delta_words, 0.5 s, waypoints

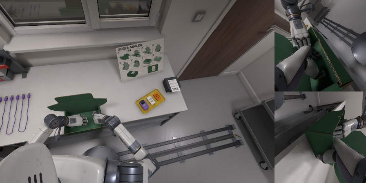R -152 1021 285, -5 73 68, -95 17 -25, 10, tips 14 42 124, 20 69 124, 4 65 125, -12 65 121, -27 68 109. L -294 1036 212, -1 99 12, -99 1 -17, 46, tips 13 -16 124, 20 -75 124, 4 -79 125, -12 -80 122, -27 -82 109. Base. Camera 1793, 11 89 43, 99 -12 0

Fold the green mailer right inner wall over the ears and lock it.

R down 2 away 3 tipnear 1 close 10t503514495i500499500m500500500r500500500l500500500 L down 2 away 3 tipaway 0 open 2t502501500i501498500m500500500r500499500l500500499 B500500500
